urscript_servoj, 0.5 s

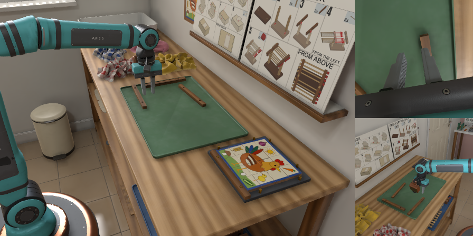R joints 2 -3 105 -1 78 -74, 624 -20 81, 0 -1 -100, -95 30 0, 26. Camera 70 -945 646, 51 67 -55, 80 -61 0
servoj([0.0319, -0.0510, 1.8302, -0.0091, 1.3583, -1.2992])
rq_move(196)

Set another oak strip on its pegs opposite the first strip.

servoj([-0.1366, -0.0245, 1.8571, 0.0000, 1.3043, -1.1333])
